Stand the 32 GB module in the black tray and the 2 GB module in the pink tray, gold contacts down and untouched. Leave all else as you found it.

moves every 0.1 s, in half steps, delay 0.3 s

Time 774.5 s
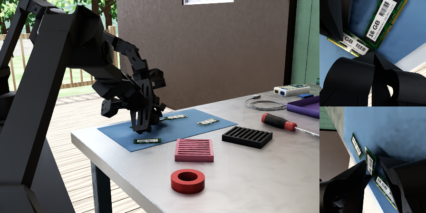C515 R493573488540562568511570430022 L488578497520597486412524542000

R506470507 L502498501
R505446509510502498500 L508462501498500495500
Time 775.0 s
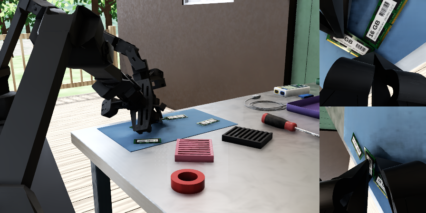C515 R494573488540562568512570430012 L488578497519597486412524542000

R502422505 L513370506
R505412504 L509384508497500486500
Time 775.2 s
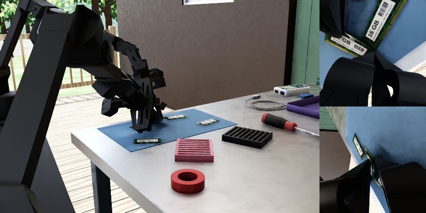C515 R494569488540559570511572432003 L488577498519597486412523542000

R503398503 L507398510
R504386506 L506410511
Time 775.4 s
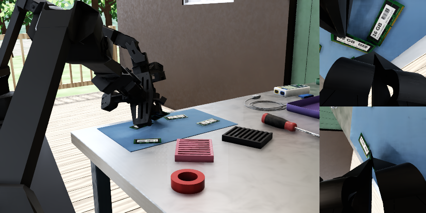C515 R494568488540560570512572431003 L488572498520597486412524541000

R503378508 L507420510
R503380508 L508430508
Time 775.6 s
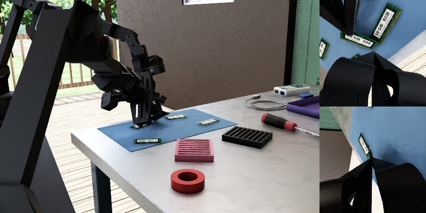C515 R494568488540561569512571430002 L488567498520597485412524541000

R503390508
L507442503
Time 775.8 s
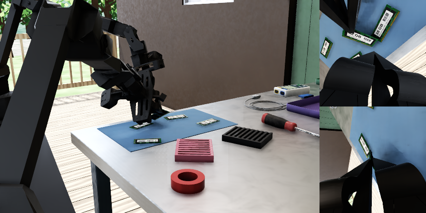C515 R494565487540562568512570429002 L488564499520597485412525542000

hold
hold
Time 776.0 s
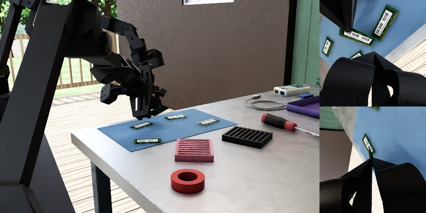C515 R494563487540562568512570430002 L488563499520597485412525542000

R495402491513502499500
R492390474513508506500 L505446504
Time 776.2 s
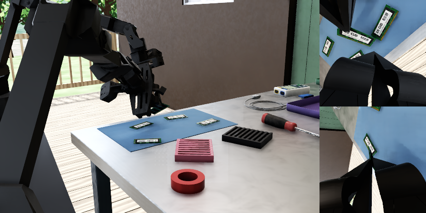C515 R494562487540562568512570430002 L488563499520597485412525542000

R514382458517526521500 L482448512498500490500
R543392451521544537500 L455450517500504491500
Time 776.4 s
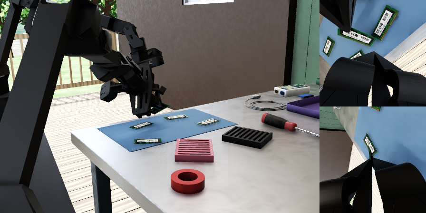C515 R494562487540562568512570430002 L488563499520597485412525542000

R572434451520562548500 L438454508506526485500
R592474449517572556500 L439458489515552480500
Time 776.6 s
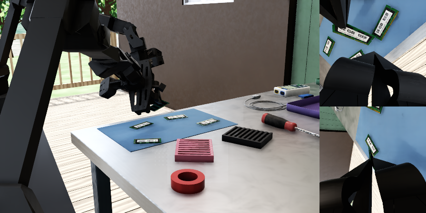C515 R493559485540562568509571430002 L488562500521597485413525542000

R600486452519574556500 L463472464525574478500
R598480456522576555500 L488488442529584478500
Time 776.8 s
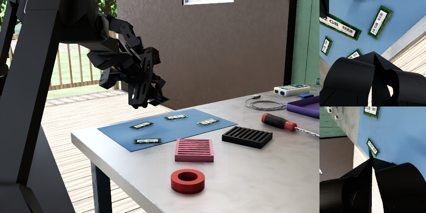C515 R497556481542565563487573433002 L482562501520597486414524545000

R599482458522576555500 L504492432532588477500
R597486457522578553500 L507494429532590477500
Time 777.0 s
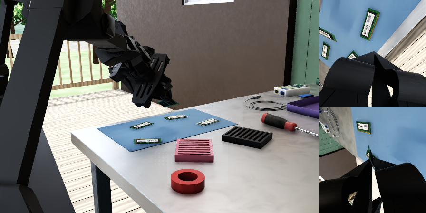C515 R504557477543570556463571440002 L478562500521597488424524561000

R597486457524576554500 L510498428533590480500
R597486457525578552500 L512500427533590480500
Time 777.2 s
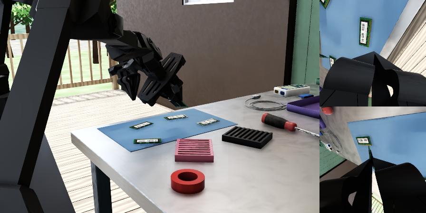C515 R511557473543574551442566453002 L478562496523597491442521579000

R600486456525578552500 L513498425535590480500
R600488456524578550500 L511498424535590480500
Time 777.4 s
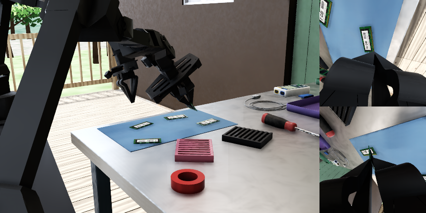C515 R518558470542578546424558470002 L478563491526596494464516592000

R601488455526578551500 L511498424535590480500
R601488455526578551500 L511498424535590480500
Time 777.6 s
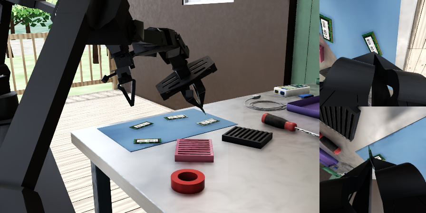C515 R525558466540582542412547490002 L478564486528596496488508599000

R598488456525574548500 L511498424537588481500
R591488457525570544500 L510498423537588481500
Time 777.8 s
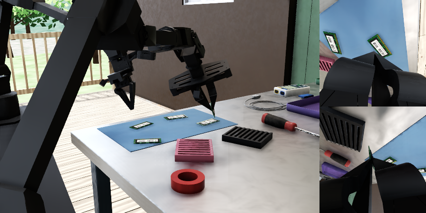C515 R532559463536585538407535512002 L478565480531595498513498599000

R577486464522558536500 L510498423538588482500
R560482474517544525500 L510498423538588482500
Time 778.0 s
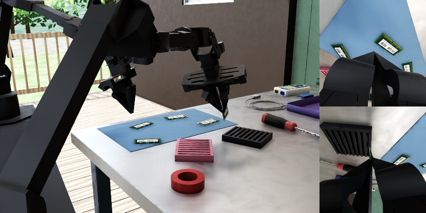C515 R540560459532588536408520533002 L478566475534594500536487593000

R539480486512526516500 L510498423539586480500
L510498423539586480500
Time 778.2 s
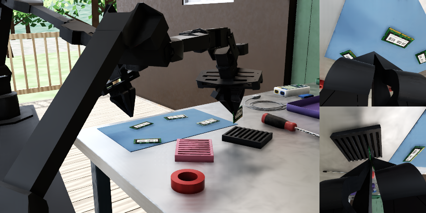C515 R546561455528589535414508550002 L479567470538593501556476579000

R511478500 L509498425538582482500
L509496430536576483500
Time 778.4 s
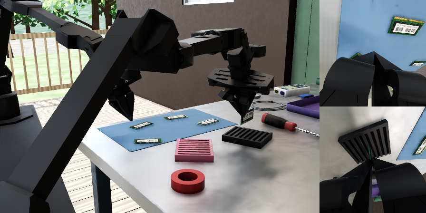C515 R549561454526590535418502558002 L479568465541591502572466561000

R505476502505502498500 L509494440531564485500
L508492451523550486500
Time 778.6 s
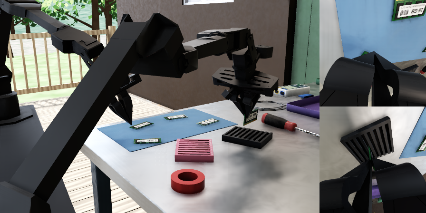C515 R550561453525590535419500559002 L479569460545589502582458539000

L509488465
L508486477506516492500
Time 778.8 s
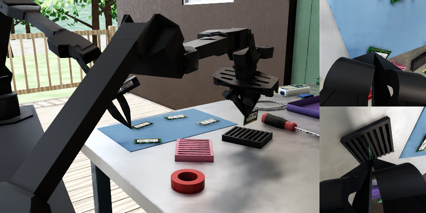C515 R550561453525590535419499559002 L479570456548588502586452518000

hold
L507482488498504495500
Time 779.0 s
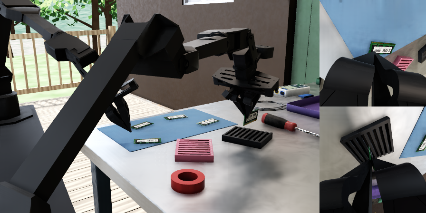C515 R550561453525590535419499559002 L479571453550587502586450506000

hold
R505474502
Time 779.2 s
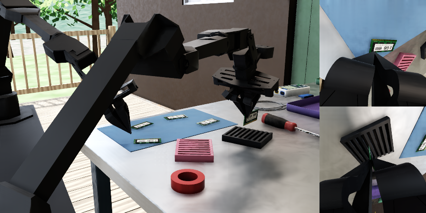C515 R550561453525590535419499559002 L479571453551586502586449504000

R504460502506498492500
R501450503507492488500
R501456498505486483500
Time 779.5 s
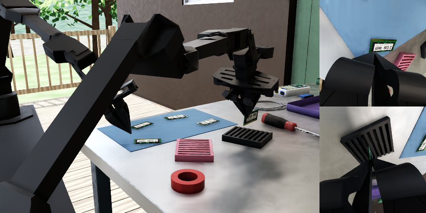C515 R550561453525590535419499559002 L479571453551586502586449503000

R499452497504482480500
R499448497507484479500
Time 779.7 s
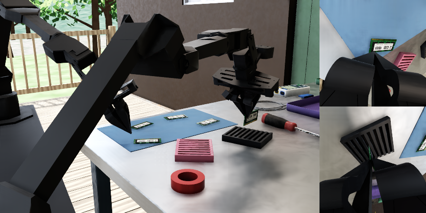C515 R550563453525590534419500559002 L479571453551586502586449503000

R500448500507488484500
R501444503508492486500
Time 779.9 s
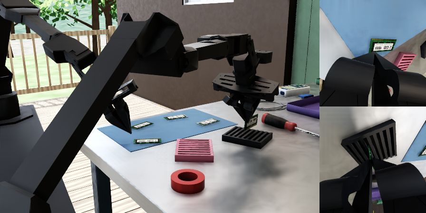C515 R550565452526590534416504555002 L479571453551586502586449503000

hold
hold
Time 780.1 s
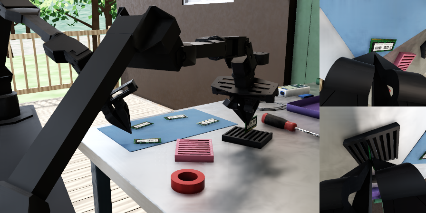C515 R550566452528590534415506552002 L479571453551586502586449503000

hold
R499434508
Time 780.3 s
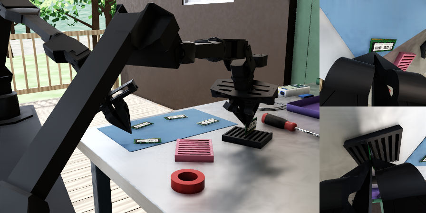C515 R550567451528590534414508550002 L479571452551586502586449503000

R497442507510500493500
R497472503506500496500
R500498500503502497500
